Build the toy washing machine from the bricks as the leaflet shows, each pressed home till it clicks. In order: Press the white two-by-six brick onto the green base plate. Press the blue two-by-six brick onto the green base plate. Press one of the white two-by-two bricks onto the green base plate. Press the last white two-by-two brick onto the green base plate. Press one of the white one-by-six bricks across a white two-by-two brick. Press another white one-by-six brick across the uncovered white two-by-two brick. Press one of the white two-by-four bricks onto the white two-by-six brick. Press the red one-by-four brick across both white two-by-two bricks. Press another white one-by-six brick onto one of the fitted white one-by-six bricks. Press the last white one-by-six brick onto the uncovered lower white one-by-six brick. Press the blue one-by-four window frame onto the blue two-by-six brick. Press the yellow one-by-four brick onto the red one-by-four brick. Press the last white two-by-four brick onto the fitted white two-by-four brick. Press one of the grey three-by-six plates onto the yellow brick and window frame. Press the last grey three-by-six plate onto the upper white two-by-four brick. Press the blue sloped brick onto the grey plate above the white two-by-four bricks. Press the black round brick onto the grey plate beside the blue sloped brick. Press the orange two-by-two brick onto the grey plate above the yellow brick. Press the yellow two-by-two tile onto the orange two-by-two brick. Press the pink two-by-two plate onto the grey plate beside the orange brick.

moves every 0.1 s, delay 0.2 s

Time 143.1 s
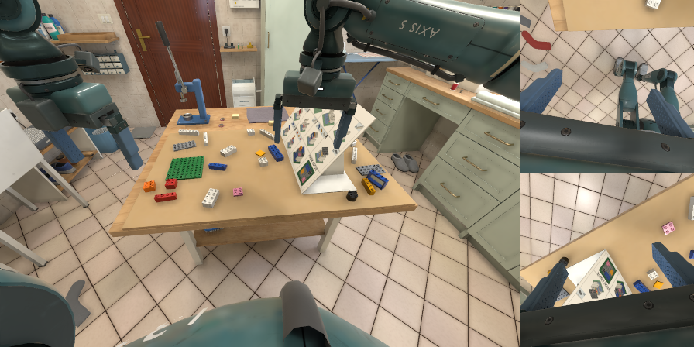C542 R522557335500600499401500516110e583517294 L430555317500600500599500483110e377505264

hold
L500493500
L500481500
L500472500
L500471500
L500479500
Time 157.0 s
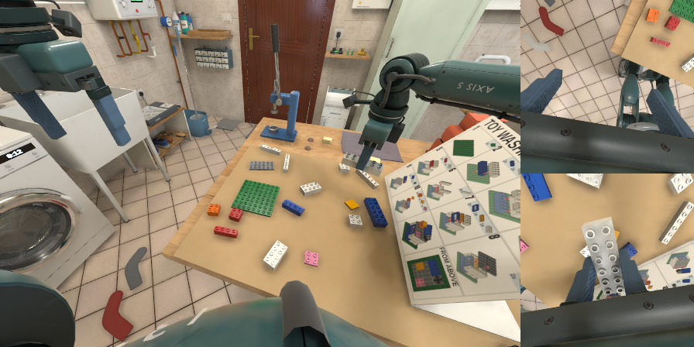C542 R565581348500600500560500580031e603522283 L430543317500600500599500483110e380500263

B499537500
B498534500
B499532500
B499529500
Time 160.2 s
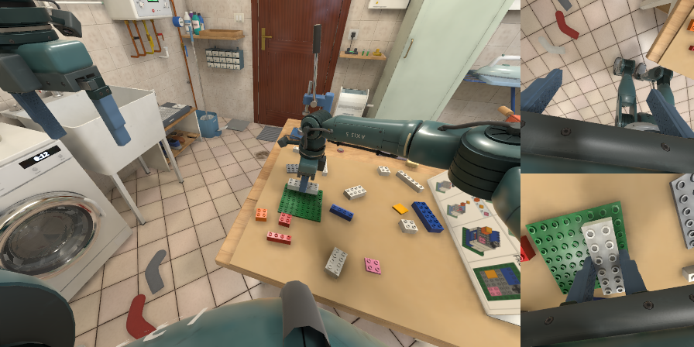C542 R532613358500600500529500596031e577540300 L430543317500600500599500483110e380500263

R500509500
R500505500
R500503500
R500503500
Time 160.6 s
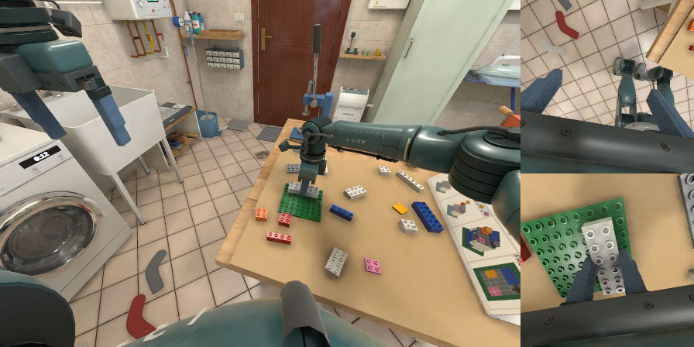C542 R533616358500600500529500596031e578542299 L430543317500600500599500483110e380500263

R500507500
R500511500
R500511500
hold
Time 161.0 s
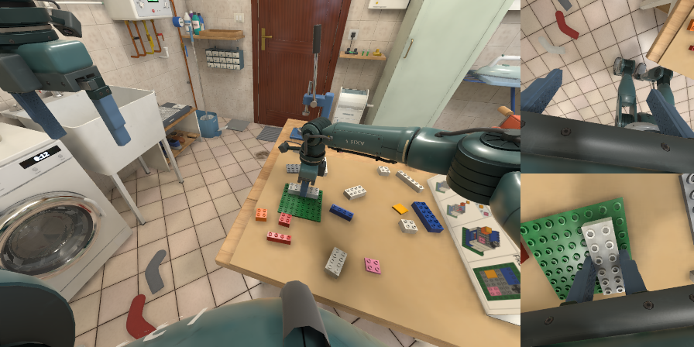C542 R533617358500600500529500596031e577542300 L430543317500600500599500483110e380500263

hold
R500518500
R500523500
R500523500
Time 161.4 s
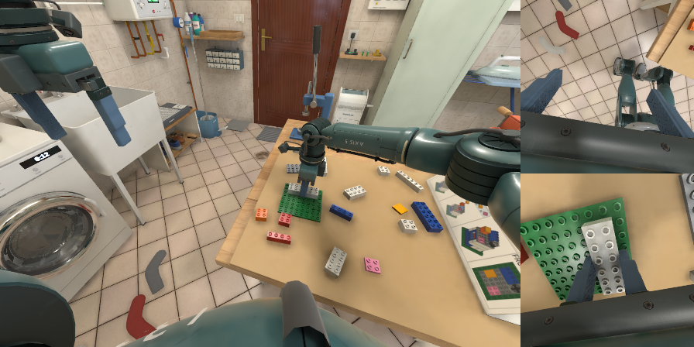C541 R533617358500600500529500596031e577542300 L430543317500600500599500483110e380500263

hold
hold
R500510499
R500501499499500500510
R500499499499500500508
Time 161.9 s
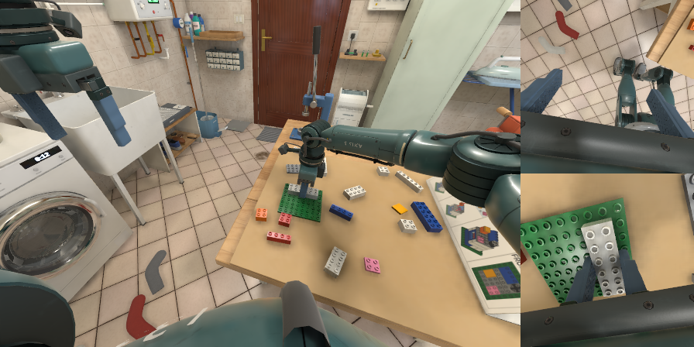C541 R533618359500600501529500596031e577544301 L430543317500600500599500483110e380500264

hold
hold
R500498500
R501487500
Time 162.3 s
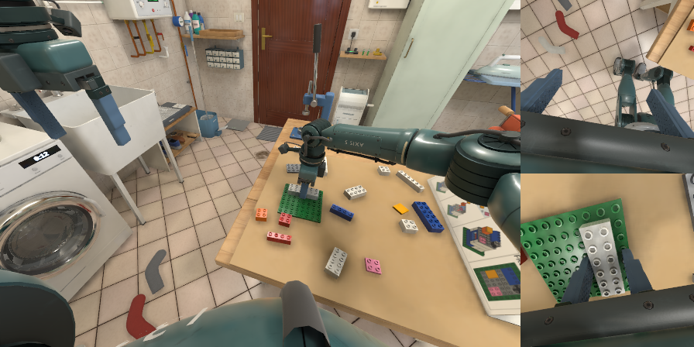C542 R533618358500600500529500596039e577543300 L430542317500600500599500483110e380500263

R506475499501499500540
R523474494501498500540e523480492
R541482489500497500540
R552490486499497500540
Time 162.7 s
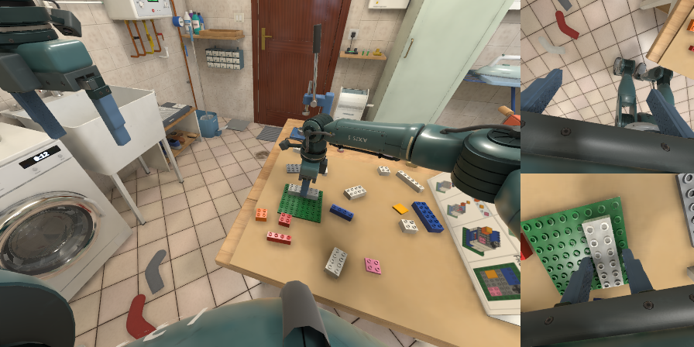C542 R534613357500600500528500596044e579540299 L430543317500600500599500483110e380500263

R554495485499496500540
R555497485500496500539
R555499486500496500500
R555500486500497499500
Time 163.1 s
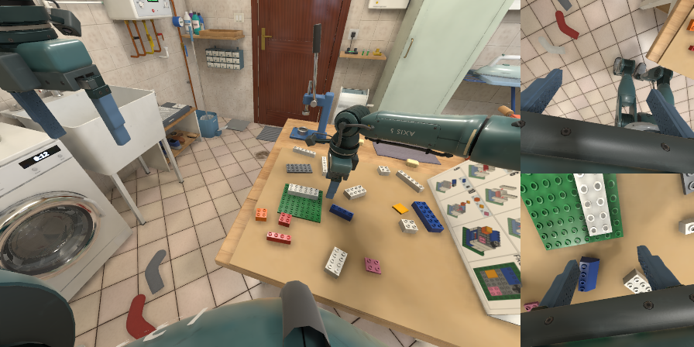C542 R554607352500600500524500597080e595535291 L430542317500600500599500483110e380500263

R554501485500497499500
R554501485500496500500e527498473
R554502485499496500500
R554502486499496500500
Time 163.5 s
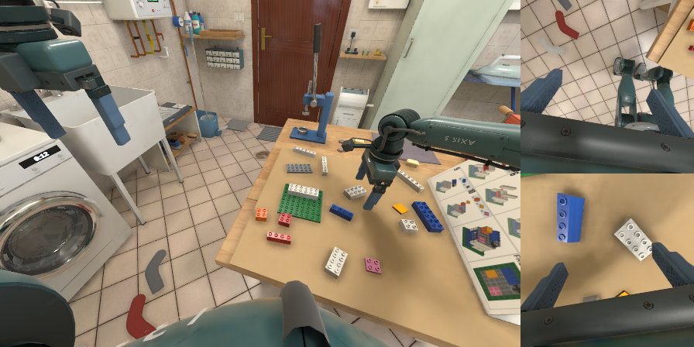C542 R577607346500600501519499598110e610535280 L430542317500600500599500483110e380500263

R554502486500497499500
R554502485500497499500
R552503485500496499500
R545505488500497500500
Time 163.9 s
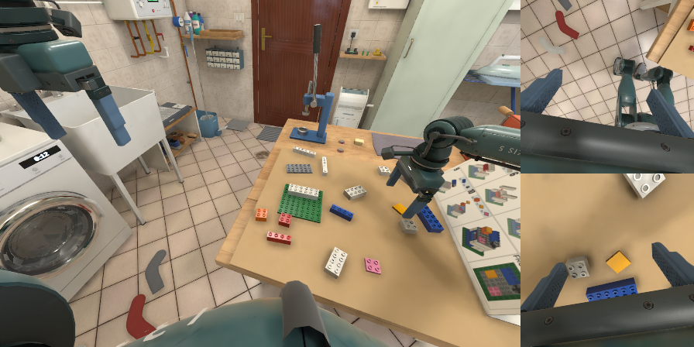C542 R600608340500600500513500599110e620535269 L430543317500600500599500483110e380500263

R534506491500498500500
R519504495
hold
hold
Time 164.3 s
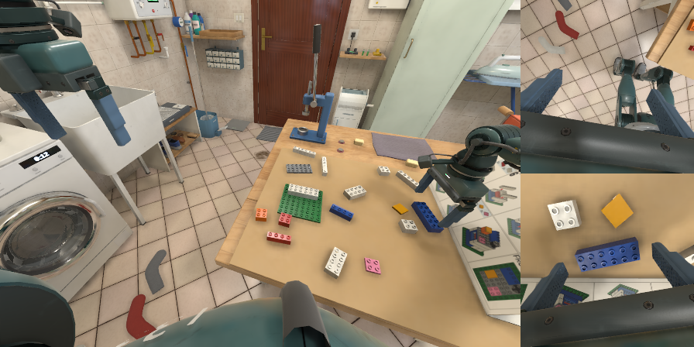C542 R618609335500600500509500600110e624537261 L430543317500600500599500483110e380500263

hold
R499505500
R499511501499500499500
R500515500
